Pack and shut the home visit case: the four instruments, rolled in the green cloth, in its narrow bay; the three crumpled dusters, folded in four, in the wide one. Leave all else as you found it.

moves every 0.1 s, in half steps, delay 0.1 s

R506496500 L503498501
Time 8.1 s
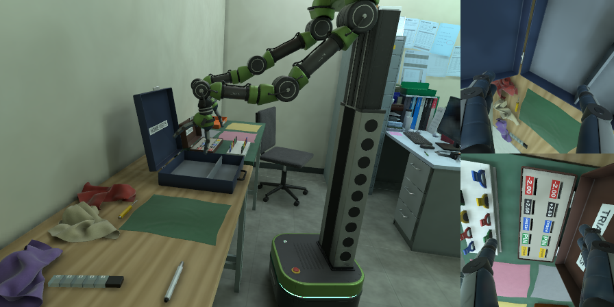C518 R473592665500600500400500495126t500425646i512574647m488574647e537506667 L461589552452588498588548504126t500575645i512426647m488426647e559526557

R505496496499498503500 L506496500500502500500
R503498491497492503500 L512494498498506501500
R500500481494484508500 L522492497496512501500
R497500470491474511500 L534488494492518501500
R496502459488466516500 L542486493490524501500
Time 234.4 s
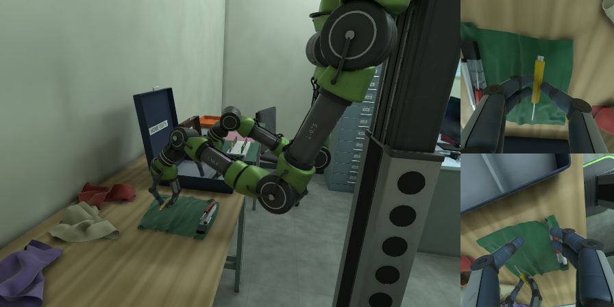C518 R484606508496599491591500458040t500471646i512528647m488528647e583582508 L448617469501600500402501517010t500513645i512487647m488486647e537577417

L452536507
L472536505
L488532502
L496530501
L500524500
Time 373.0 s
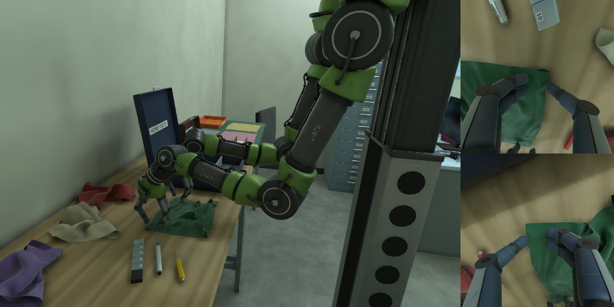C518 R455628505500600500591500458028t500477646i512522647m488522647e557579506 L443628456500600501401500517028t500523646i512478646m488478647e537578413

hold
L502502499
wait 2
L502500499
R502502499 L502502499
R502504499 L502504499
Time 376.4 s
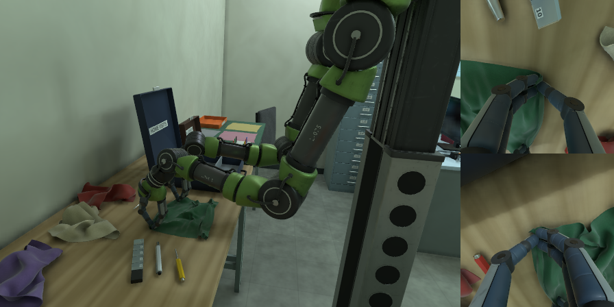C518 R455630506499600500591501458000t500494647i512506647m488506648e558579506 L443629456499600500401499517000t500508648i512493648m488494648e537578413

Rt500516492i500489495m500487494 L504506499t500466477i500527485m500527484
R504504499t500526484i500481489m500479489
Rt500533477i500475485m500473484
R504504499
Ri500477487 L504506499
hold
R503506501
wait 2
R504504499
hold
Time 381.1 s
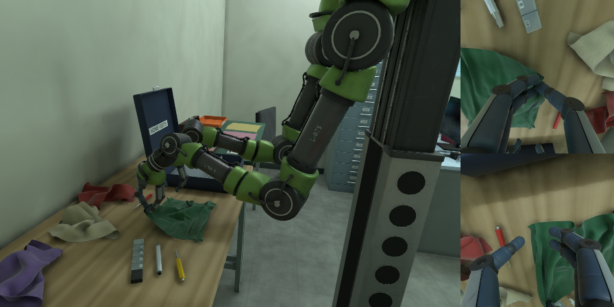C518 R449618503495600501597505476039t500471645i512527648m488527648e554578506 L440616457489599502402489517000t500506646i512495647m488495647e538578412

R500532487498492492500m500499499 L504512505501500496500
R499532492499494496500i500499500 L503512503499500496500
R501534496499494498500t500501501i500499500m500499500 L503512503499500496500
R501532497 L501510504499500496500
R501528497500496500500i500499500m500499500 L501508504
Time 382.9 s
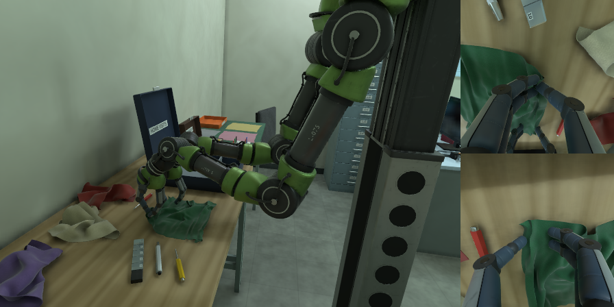C518 R449630501501600500599500483033t500474646i512525647m488525647e552577505 L441620458493600501402493517000t500506646i512495647m488495647e537577413

Ri500499500
hold
hold
Rt500505500i500495500m500495500
hold
Rt500505500i500495500m500495500
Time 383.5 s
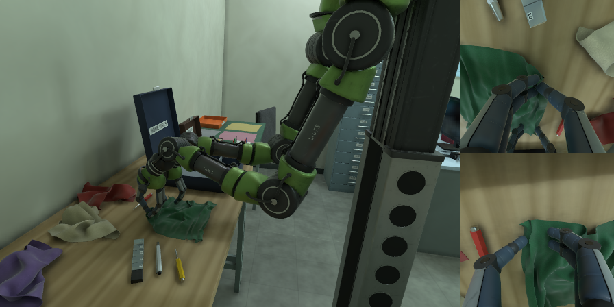C518 R448630501501600500599499483030t500476645i512523647m488523647e552577505 L441620458493600501402493517000t500506646i512495647m488495647e537577413

R504504499t500505500i500495500m500495500
Rt500505500i500495500m500495500
Rt500505500i500495500m500495500
Rt500505500i500495500m500495500
Rt500505500i500495500m500495500
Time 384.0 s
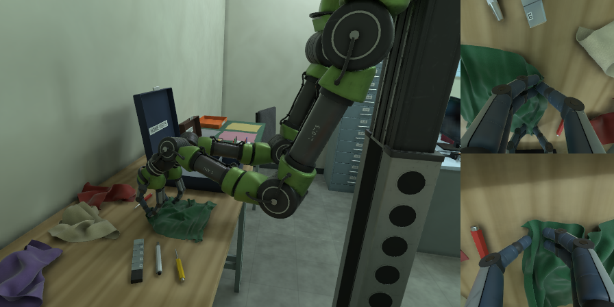C518 R448630501500600500599500483017t500482646i512516646m488516646e552577505 L440620458493600501402493517000t500506646i512495647m488495647e537577413

Rt500505500i500495500m500495500
R504504501t500505500i500495500m500495500
Rt500505500i500495500m500495500
Rt500505500i500495500m500495500
Rt500505500i500495500m500495500
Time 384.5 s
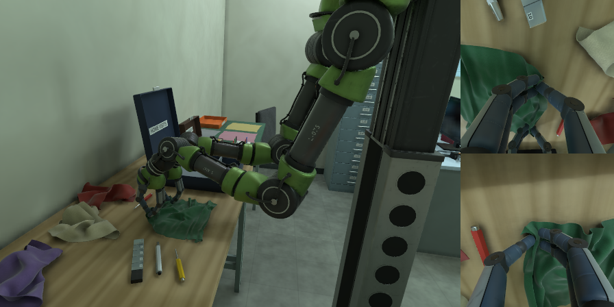C518 R448630501500600500599500483003t500489646i512509647m488510647e552577505 L441620458493600501402493517000t500506646i512495647m488495647e537577413

Rt500506500i500495500m500495500
Rt500507499i500495500m500494499
Rt500506500i500495500m500494500
Rt500507499i500494499m500494499
Rt500508496i500494497m500494497
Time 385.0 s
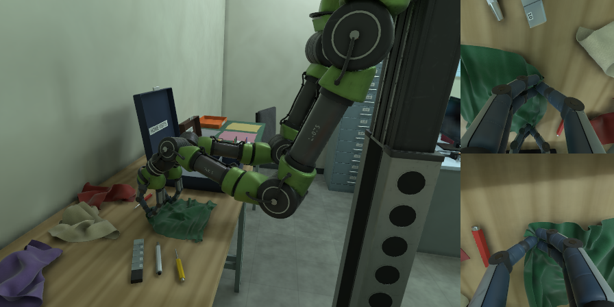C518 R448630501500600500599500483000t500492647i512505648m488506648e552577505 L441620458493600501402493517000t500506646i512495647m488495647e537577413

Rt500521489i500483492m500484492
Rt500531480i500475486m500476486
R504504499t500533478i500473485m500474485
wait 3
R504504501
hold
hold
R504506499
hold
R504504499
hold
hold
R504502499 L500498500
R504498499500498500500
R502490499501498502500 L501494502
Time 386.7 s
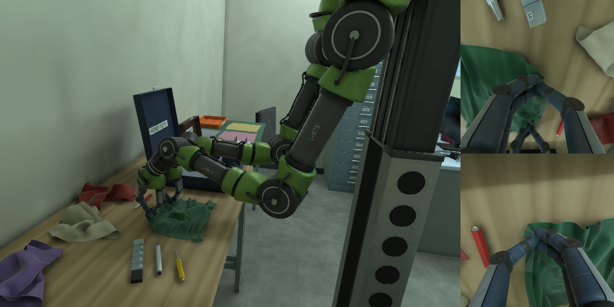C518 R448630501500600500599500483000t500493646i512504647m488505647e552577505 L440620458493600501402493517000t500506646i512495647m488495647e537577413

R502482499499500504500 L501492502
R499472498500500506500 L501490504501500502500
R499466498500500506500 L501490504501500504500
R499460498501500508500 L503488503
R499458498501500508500 L501486502500500506500
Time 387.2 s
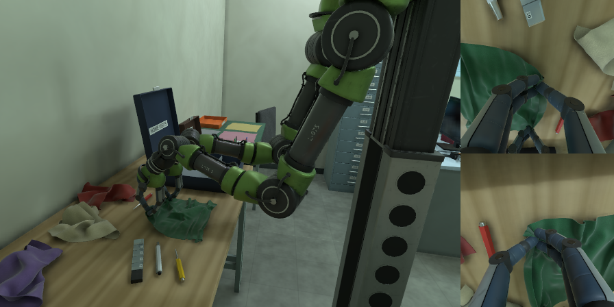C518 R448625500497600500599503484000t500493646i512504647m488504647e553578505 L440618459492600502402492517000t500506646i512495647m488495647e537577413

R497454499502500512500 L499478503501500508500
R496448499502500514500 L497468503502500512500
R494440500504500518500 L497454503502500514500
R494434500504500520500 L494446502504500518500
R492430501505500522500 L494440500504500518500
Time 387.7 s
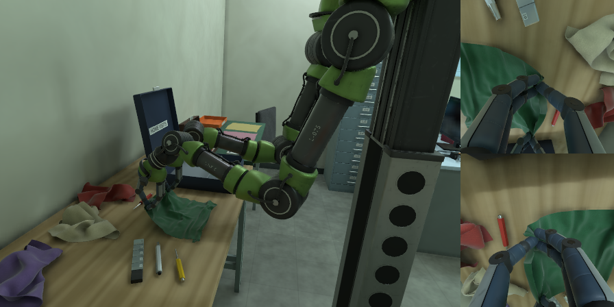C518 R447616500488599502598512484000t500493646i512504647m488504647e555578505 L439613460485599502402485516000t500506646i512495647m488495647e538578413

R492428501503500522500 L494438500504500520500
R492432501503500522500 L494442500504500518500
R494440502504500520500 L494448500501500516500
R496456501503500516500 L496460501502500512500
R496468501 L498470501501500510500
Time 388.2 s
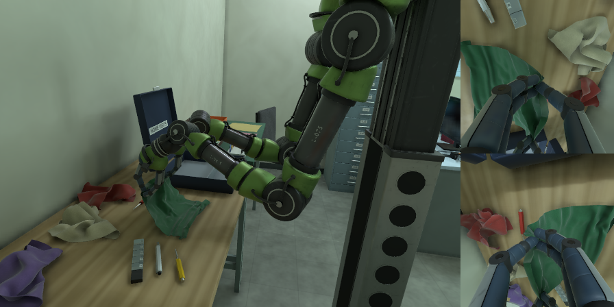C518 R445601501472596504595528484000t500493646i512503647m488504647e558579505 L437601460473596505405472516000t500506646i512495647m488495647e540578412

R498482501500500506500
hold
R502496499501500502500
hold
hold
hold
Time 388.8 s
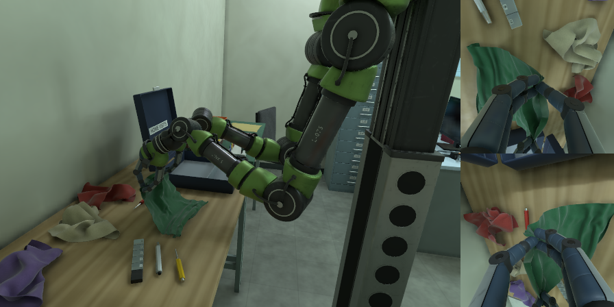C518 R444599501470595505594531484000t500493646i512503647m488504647e559579505 L437599460470595505406470516000t500506646i512495647m488495647e541579412

R500492500501500502500 L500492500501500502500
R499482503501500504500 L500482500501500504500
R497464505501500508500 L498464501502500508500
R496448508502500512500 L496450501502500512500
R496432508503500516500 L494434500503500516500
R494422508504500518500 L492422501502500518500
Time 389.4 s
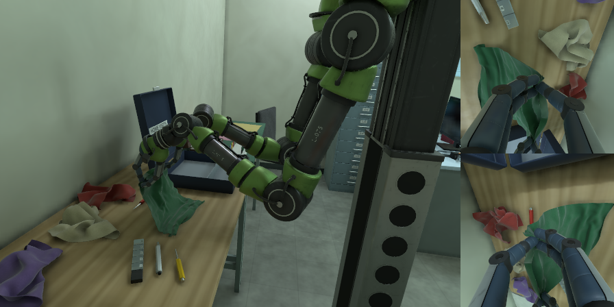C518 R443592502465593506592536485000t500493646i512503647m488504647e559579505 L436592460465593506408464516000t500506646i512495647m488495647e540579412

R492414509504500520500 L490414501502500520500
R491410511502500520500 L490412501502500520500
R493410511503500522500 L492414501505500522500
R493410511503500522500 L491414499505500522500
R494412508505500522500 L493412498505500522500
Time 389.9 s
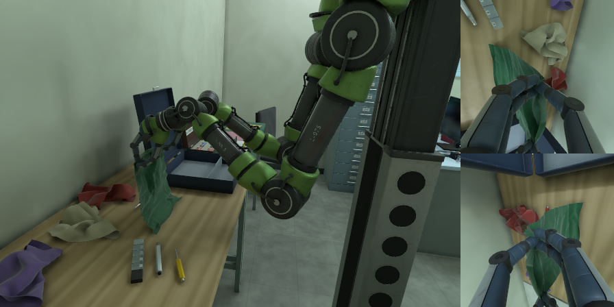C518 R441577504453588507587548486000t500493646i512503647m488504647e557579505 L434577460453588508413453515000t500506646i512495647m488495647e539578414

R495410506505500522500 L493410498503500522500
R495410506505500522500 L494410500503500522500
R495410504503500522500 L494412502503500522500
R495418504502500520500 L496418501504500520500
R497426503504500518500 L496428499504500518500
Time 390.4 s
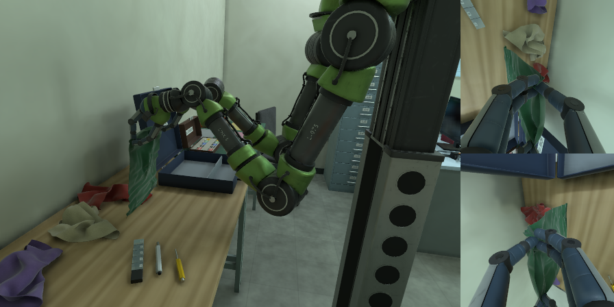C518 R439558505440580510579560487000t500493646i512503647m488504647e554578505 L431559461441580510421440513000t500506646i512495647m488495647e537577415

R499444503502500514500 L497442499502500514500
R499460503 L497460499
R501478502 L500476500
L502488499501500502500
R502496499501500502500
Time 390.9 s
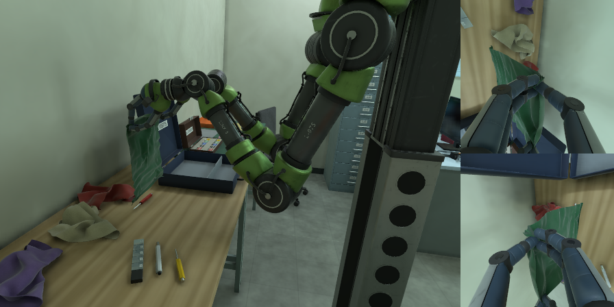C518 R438549506435575510574566488000t500493646i512503647m488504647e551577505 L430549461435575511426434513000t500506646i512495647m488495647e534576417

hold
hold
hold
L502500499
hold
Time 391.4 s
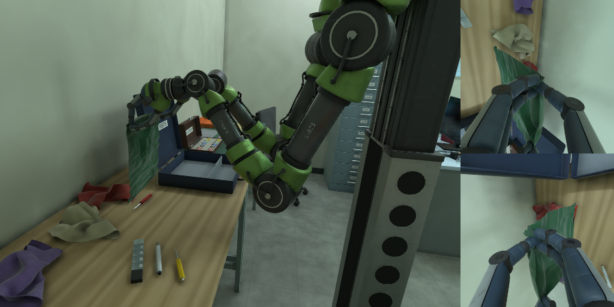C518 R438549506434574511573567488000t500493646i512503647m488504647e552577505 L430549460435575511426434513000t500506646i512495647m488495647e534576417

hold
hold
hold
hold
hold
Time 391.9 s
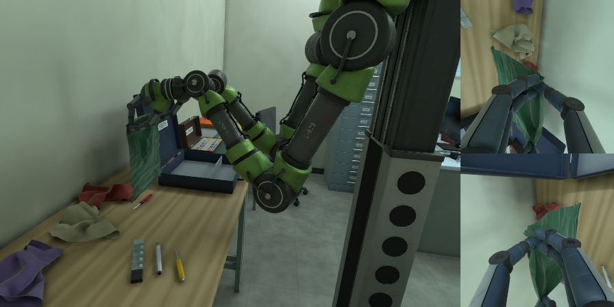C518 R438549506434574511574567488000t500493646i512503647m488504647e552577505 L430549461435575511426434513000t500506646i512495647m488495647e534576417

hold
hold
hold
hold
hold
R502504499 L502506499
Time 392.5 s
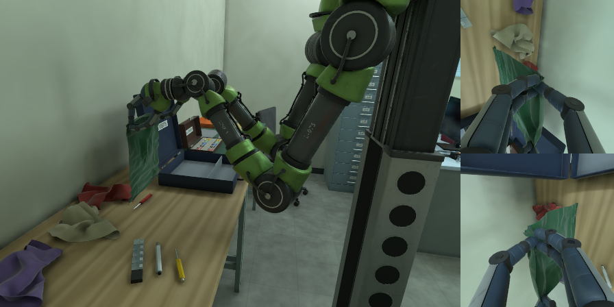C518 R438549506434574511574567488000t500493646i512503647m488504647e552577505 L430549461435575511426434513000t500506646i512495647m488495647e534576417

R500514500 L500514500
R498530501 L498532501
R496546499 L494546502
R496562499 L494562500
R496572499 L494572500
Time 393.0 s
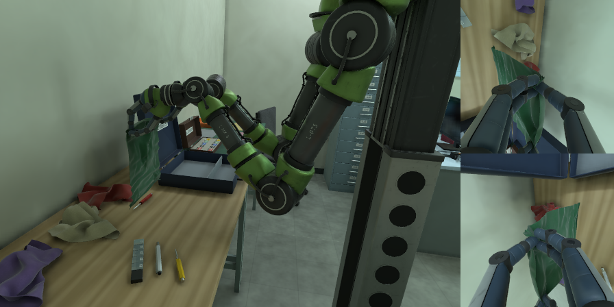C518 R437554506434575511574567488000t500493646i512503647m488504647e554578505 L430554461435575511426434513000t500506646i512495647m488495647e536577416

R504574499499500498500 L502576499
R514572498 L512574498499500498500
R530568495499500496500 L528568495499500496500
R544564492498500494500 L542562493498500494500
R554558491499500492500 L554558491500500494500
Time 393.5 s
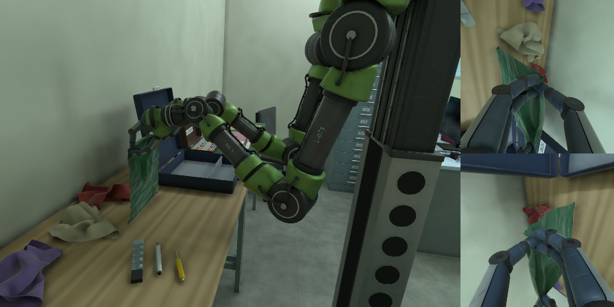C518 R439569506435576510575565488000t500493646i512503647m488504647e563580506 L431569460436576511425435513000t500506646i512495647m488495647e543579411

R560556489499500492500 L560556489499500492500
R562556489499500492500 L563556488499500492500
R562556489499500490500 L563556488499500490500
R564556490497500490500 L563556488499500490500
R564554490497500490500 L563556488499500490500
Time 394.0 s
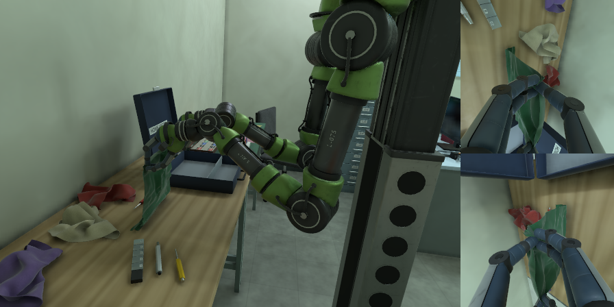C518 R451581504440579510578561487000t500493646i512503647m488504647e575582507 L443581458440579510422439513000t500506646i512495647m488495647e554581405

R564556490499500490500 L563556488497500490500
R564554490499500492500 L563554488498500492500
R564556490499500492500 L563554488497500490500
R562556491498500492500 L563556488499500490500
R562556491499500490500 L563556488499500490500
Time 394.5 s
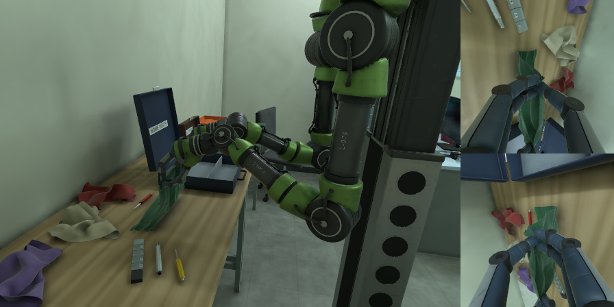C518 R464592502445583509582556487000t500493646i512503647m488504647e589582509 L455592456445583509418445514000t500506646i512495647m488495647e564582398

R562556489499500490500 L562556489499500490500
R563556488499500490500 L562556489499500490500
R564556490498500488500 L563556488499500490500
R564556490498500488500 L563556488498500488500
R564554490498500488500 L563554488498500488500
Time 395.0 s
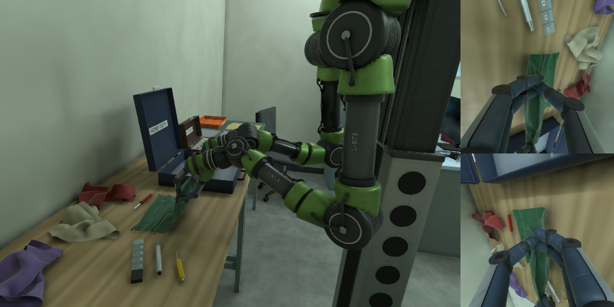C518 R476604500451587508586550486000t500493646i512503647m488504647e600580512 L468604454451587508414450514000t500506646i512495647m488495647e572581390

R564556490496500489500 L563554488498500488500
R562556491498500488500 L563556488498500488500
R562556491498500488500 L563556488498500488500
R562554491498500488500 L561556487496500489500
R560552491497500490500 L559552488496500489500
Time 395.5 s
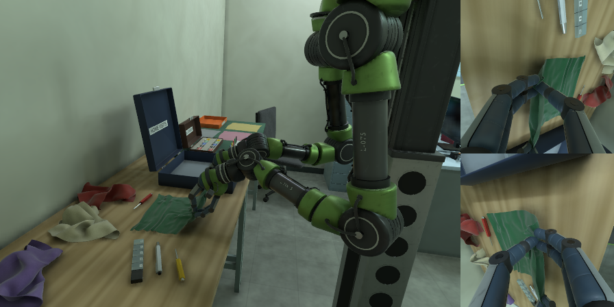C518 R489615498458591507589542485000t500493646i512503647m488504647e609577516 L481615452459591507411458515000t500506646i512495647m488495647e578579383

R556548493497500490500 L555548489499500490500
R550544492499500490500 L551542490499500490500
R544538494499500490500 L544538492499500492500
R534528495 L536530493499500492500
R529522497498500494500 L525522494
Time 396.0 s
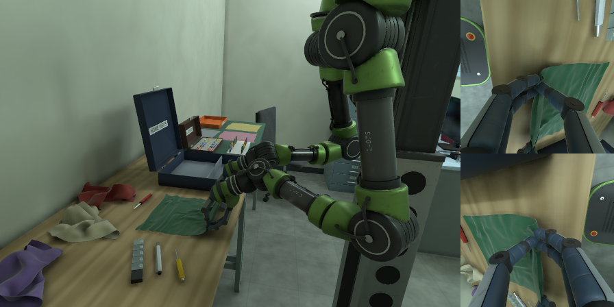C518 R499625496465593506592536485000t500493646i512503647m488504647e615575521 L491625449465593506408464515000t500506646i512495647m488495647e580577376

R520514498 L517514495499500496500
R514510498 L513510496
hold
hold
hold
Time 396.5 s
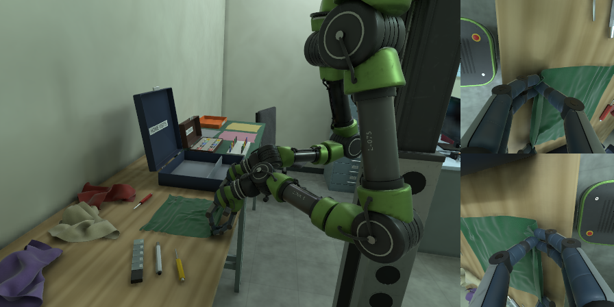C518 R503627496466594505593534485000t500493646i512503647m488504647e617574523 L494628449467594505407466516000t500506646i512495647m488495647e581577374

hold
Rt500529481i500478487m500478487 Lt500471481i500522487m500523487
Rt500514491i500492494m500492494 Lt500487491i500509494m500509494
Rt500495498i500509499m500508499 Lt500506498i500493499m500493499
Rt500488500i500514500m500513500 Lt500513500i500487500m500487500
Rt500486501i500515501m500515501 Lt500515500i500486500m500486500
Ri500511501m500510501 Lt500511501m500490500
Rt500496500i500504500m500504500 Lt500504500i500496500m500496500
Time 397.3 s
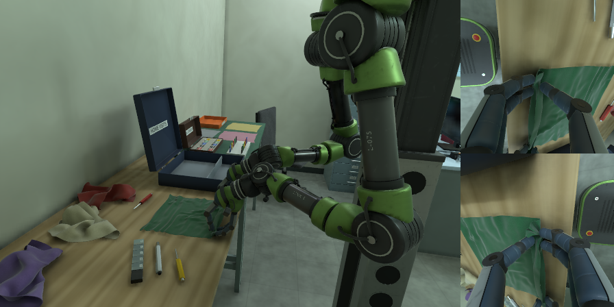C518 R503627496466594505593534485013t500484645i512514647m488514646e617574523 L494628449467594505407466516013t500516645i512486646m488485647e581577374

hold
Rt500501500 Lt500499500m500501500
Lm500501500
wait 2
R500496500499500498500t500498500i500502500m500502500 L500496500t500502500i500498500m500498500
R502492499 L502494499499500498500
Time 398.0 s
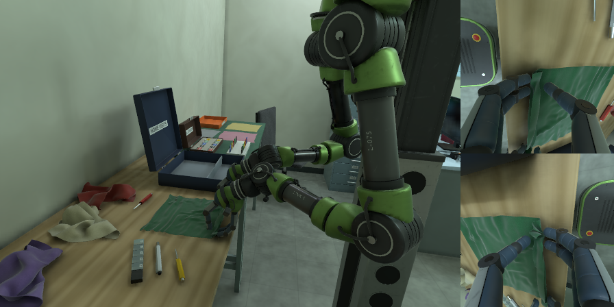C518 R503627496466594505593534485021t500481646i512519647m488518646e617574523 L494628449467594505407466516020t500519645i512481646m488482646e581577374

R502484499501500496500 L502488499
R503478501500500494500 L504484499501498496500
R500470500499500492500 L504478499500498494500
R494466502499500492500 L504474499499496492500
R477466501499500490500 L501472496498496492500
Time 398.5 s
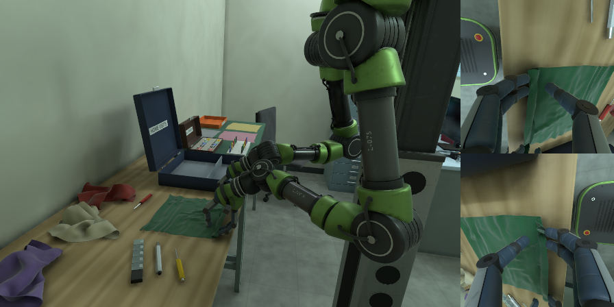C518 R503624496469595505594531484024t500479646i512520647m488520646e617574522 L495625449469595505406468515024t500521645i512480646m488480646e581577374

R457470503499502490500 L498472492499494492500
R432478503498502488500 L487476485499492492500
R409484506499502490500 L476478476499490490500
R395488506496502489500 L462484466499486490500
R387488508497502490500 L451488457500484487500
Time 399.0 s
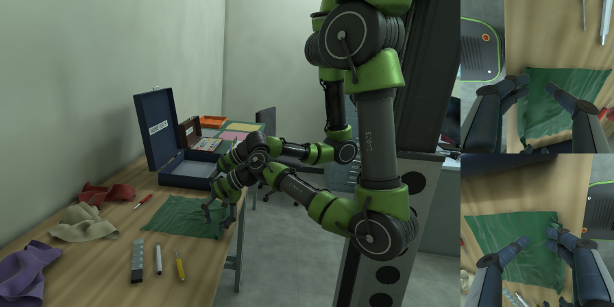C518 R494619496477597504596524483025t500479646i512520647m488520646e606578515 L494620446474597503404474511024t500521645i512480646m488480646e581578377

R387488508497504490500 L443492451500482487500
R387488508499502490500 L437492447500480487500
R387490508499504490500 L436494445500480487500
R387494507499502492500 L436494445500480487500
R387498507498504494500 L438494444502480487500
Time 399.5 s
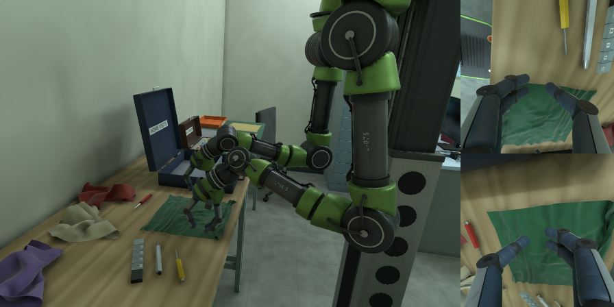C518 R471617498484599503597516481025t500479646i512520647m488520646e581582508 L482619437483598501402483499024t500521645i512480646m488480646e579580387

R389504506498502494500 L438494444502480487500
R389508508499504496500 L440498443502478487500
R389512506 L442502443500478487500
R389514506499504498500 L442508443501478489500
R390514505 L444512442501478489500
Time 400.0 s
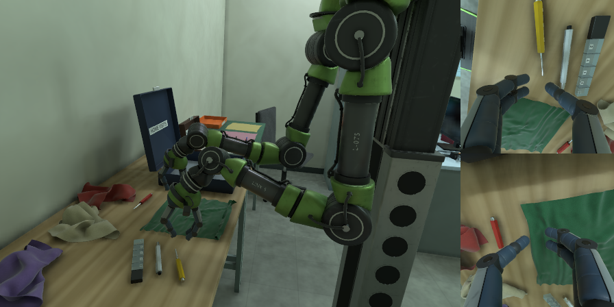C518 R448619499489599502597511479025t500479646i512520647m488520646e556579505 L470618426492600501401493485024t500521645i512480646m488480646e570582396

R399512507499502498500 L449512445501480491500
R411510505 L457512451501482491500
R432506505500502500500 L467508462500486494500
R453504502 L477506474501490496500
hold
